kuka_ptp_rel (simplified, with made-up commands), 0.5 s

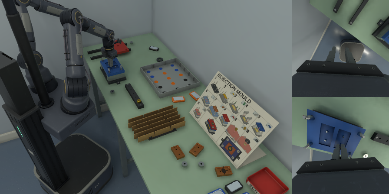R joints -55 53 -48 96 22 52 10, 460 -49 105, 0 0 -100, -11 -99 0, 5. L joints 7 21 4 103 -25 58 11, 442 271 156, 0 -1 -100, 0 -100 1, 30. Torso joints 503. Base. Camera -502 -1065 1058, 59 44 -67, 60 -80 0

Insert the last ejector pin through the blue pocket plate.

R: PTP_REL {A1 1.66, A2 1.88, A3 1.67, A4 0.65, A5 0.98, A6 -2.94, A7 -0.70}
R: GRIP(0.0)
